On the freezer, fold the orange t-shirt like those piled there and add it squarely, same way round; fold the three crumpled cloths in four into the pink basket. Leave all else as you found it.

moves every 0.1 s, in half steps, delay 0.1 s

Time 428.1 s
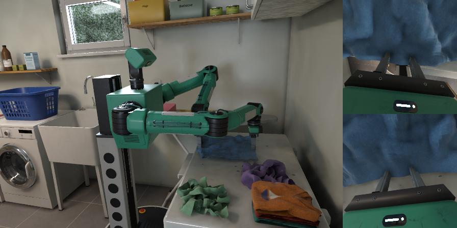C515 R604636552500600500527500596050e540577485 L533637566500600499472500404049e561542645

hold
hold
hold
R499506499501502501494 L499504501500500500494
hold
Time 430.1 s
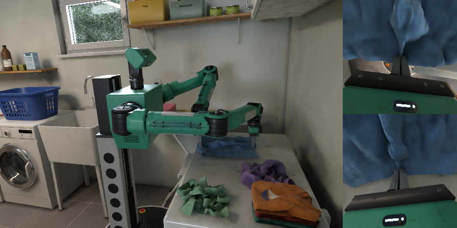C515 R604636552501600500527500596002e540577485 L533637566500600500472500404002e561542645

hold
R497496497 L499494501
R497484497 L499484501
R497474497 L499476501
R496466499 L499470501
R500452497 L501454501e486472514
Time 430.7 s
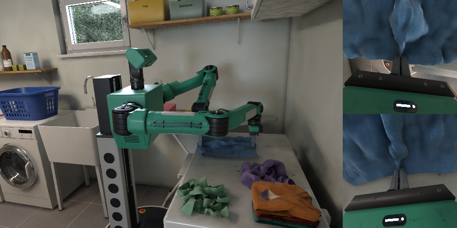C515 R604634551500600500527500596002e540576484 L533634566500600500472500404002e560541646

R506436497500498500500 L506438500500498500500e480462520
R507426499 L506428500
R506426497500498500500 L506426500500498500500
R507428496500498500500 L506426500500498500500
R507428496500498500500 L506428500501496501500
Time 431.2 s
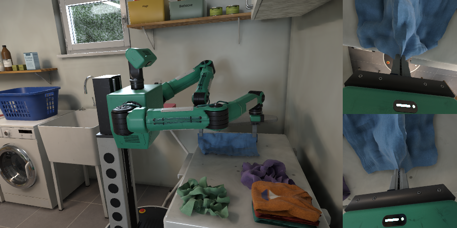C515 R606619551500600500526500596002e540568485 L535619567500600499473500404002e555532652

R506428497500496500500 L506428500e477470517
R506430500 L508430503e477470520
R513442516508498497500 L513444518
R520458534517500497500 L518460538500498500500
R521468544521500496500 L521468550
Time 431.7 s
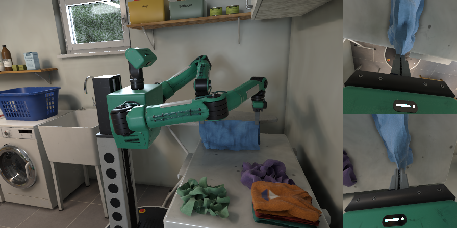C515 R609601552501600502524498597002e540559489 L537601568500600500475500403002e549525658

R521468547523500494500 L523468551
R521466544521500493500 L521468550e470508555
R521470544523500494500 L520470548501500499500e469506548
R520482554524500493500 L518482555510500496500
R520496562524500493500 L518496564518500496500
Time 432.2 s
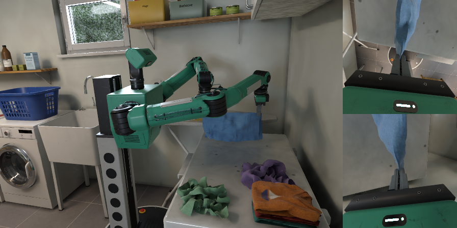C515 R615593564505598521523478595002e540558496 L543593582500600500476500403002e541527674

R518502566524500493500 L518502566523500494500
R518502566527502493500 L518502566523500494500e484502521
R517502565527502493500 L517502565523500494500e484502521
R516502561524500493500 L516502561521500496500e487504518
R508500540516500496500 L508500540514500497500
